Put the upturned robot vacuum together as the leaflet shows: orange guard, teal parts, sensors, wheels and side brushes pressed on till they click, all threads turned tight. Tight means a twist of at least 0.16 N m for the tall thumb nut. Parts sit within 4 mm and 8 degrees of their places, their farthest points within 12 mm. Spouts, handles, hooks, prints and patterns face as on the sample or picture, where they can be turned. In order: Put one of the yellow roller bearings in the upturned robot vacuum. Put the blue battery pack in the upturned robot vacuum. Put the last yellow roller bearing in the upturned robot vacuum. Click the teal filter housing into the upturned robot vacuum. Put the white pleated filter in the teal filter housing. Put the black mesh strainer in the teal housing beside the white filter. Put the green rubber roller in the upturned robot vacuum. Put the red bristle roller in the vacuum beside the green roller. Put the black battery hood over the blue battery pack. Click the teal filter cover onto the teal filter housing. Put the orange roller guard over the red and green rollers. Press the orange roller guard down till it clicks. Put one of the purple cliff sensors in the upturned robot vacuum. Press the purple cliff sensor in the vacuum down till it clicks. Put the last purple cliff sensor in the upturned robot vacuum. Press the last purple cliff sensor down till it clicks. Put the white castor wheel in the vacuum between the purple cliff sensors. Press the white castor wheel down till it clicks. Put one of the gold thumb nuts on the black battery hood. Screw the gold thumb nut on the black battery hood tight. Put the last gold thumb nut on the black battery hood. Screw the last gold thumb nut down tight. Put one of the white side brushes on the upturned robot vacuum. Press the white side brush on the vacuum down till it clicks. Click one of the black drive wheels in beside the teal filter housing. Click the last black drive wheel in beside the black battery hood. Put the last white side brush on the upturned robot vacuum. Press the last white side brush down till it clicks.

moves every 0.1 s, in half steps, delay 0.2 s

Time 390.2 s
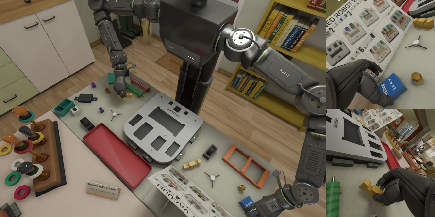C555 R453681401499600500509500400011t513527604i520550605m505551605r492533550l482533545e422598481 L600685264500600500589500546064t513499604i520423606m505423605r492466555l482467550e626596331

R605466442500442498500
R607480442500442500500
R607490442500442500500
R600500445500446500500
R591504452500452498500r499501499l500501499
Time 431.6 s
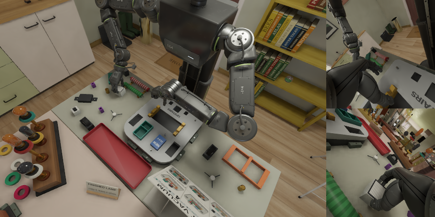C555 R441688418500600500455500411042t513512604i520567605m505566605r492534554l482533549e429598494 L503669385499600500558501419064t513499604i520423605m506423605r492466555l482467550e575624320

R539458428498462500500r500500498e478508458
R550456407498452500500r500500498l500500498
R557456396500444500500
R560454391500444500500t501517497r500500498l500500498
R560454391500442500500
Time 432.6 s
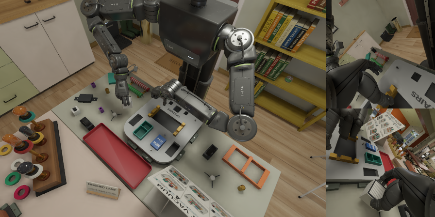C555 R460671381500600500520500402041t513513604i520566605m506566605r492534549l482534544e418599465 L503669384499600500558501419064t513499604i520423605m506423605r492466555l482467550e575624320

R562476387498440498500
R560484389498442500500
R557492398498446500500i500492499r500501499
R551502411498452500500
R541510430498462498500
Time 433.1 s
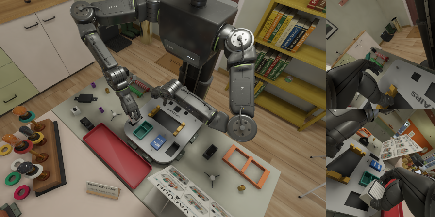C555 R473666357500600501561501420041t513513604i520566605m505566605r492535548l482535543e420590432 L503669384499600500558501419064t513499604i520423605m506423605r492466555l482467550e575624320

R530518450498472498500
R519522473
R509520491
R502512500500498500500e505508493
hold
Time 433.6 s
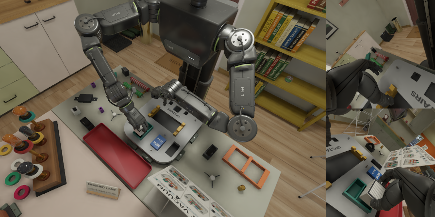C555 R481669343500600500577500437041t513513604i520566605m505566605r492535547l482535543e427594416 L504669384499600500558501419064t513499604i520423605m506423605r492466555l482467550e575624320

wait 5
R501498504
hold
hold
hold
hold
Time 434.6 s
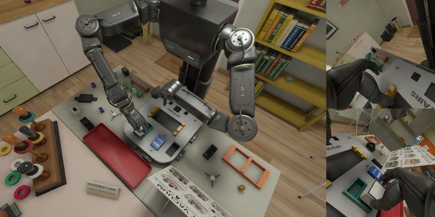C555 R480670344500600500578500437041t513513604i520566605m505566605r492535547l482535543e428595415 L504669384499600500558501419064t513499604i520423605m506423605r492466555l482467550e575624320

R501500504498498502500
R501502506496496503500
R501506506
R501508504
R500510502
R500512502
R502512502502500498500
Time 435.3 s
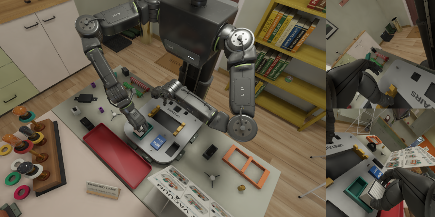C555 R480671344499600499579500438041t513513604i520566605m505566605r492535547l482535543e427596415 L504669384499600500558501419064t513499604i520423605m506423605r492466555l482467550e575624320

R503514504
R502514502
R500514502
R500512502502500500500
R500512502
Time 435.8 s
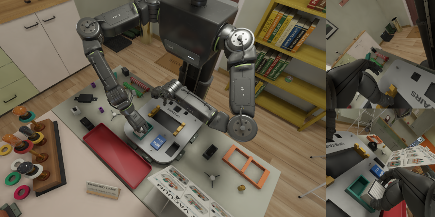C555 R480674344500600500579500438041t513513604i520566605m505566605r492535547l482535543e428598415 L504669384499600500558501419064t513499604i520423605m506423605r492466555l482467550e575624320

R502512502
R500512502
R500512502500500498500
R500514502
R500514502502500498500
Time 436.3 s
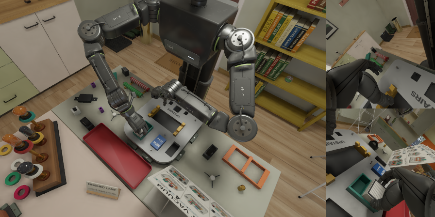C555 R480677344500600501579500439041t513513604i520566605m505566605r492535547l482535543e429600415 L504669384499600500558501419064t513499604i520423605m506423605r492466555l482467550e575624320

R502514502
R502510502
hold
hold
Rt500516498i499492499r500501499
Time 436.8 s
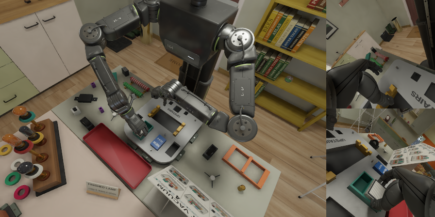C555 R480680344502600501579500439041t513513604i520566605m505566605r492535547l482535543e429603415 L504669384499600500558501419064t513499604i520423605m506423605r492466555l482467550e575624320

R500500502t500508499i499496499m500496499
R500498502t501500500i500501500m500500501r500499500
Rt500499500m500501500r500499501
R500496502t500498500i500502500m500502500
R500492502t500498500i500502500m500502499
R501484504t500497500i500503500m500503500
R500468512t500492500i500508500m500508500r500500502l500500502e491474505
R495456527500502500500t500492500i500508500m500508500r500499503l500498504
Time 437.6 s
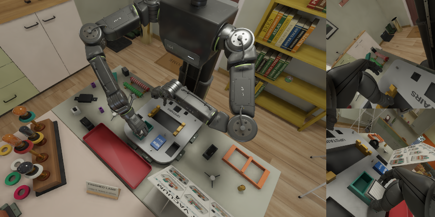C555 R480680344502600501579500439046t513510604i520569605m505568605r492535548l482535543e429603415 L504669384499600500558501419064t513499604i520423605m506423605r492466555l482467550e575624320

R483456557500504500500l500499503
R475466586500506500500m500503500r500499505l501498504
R466480609500506500500l501499503
R465492620500506500500e461474602
R464500624502506500500r500500502e468480607
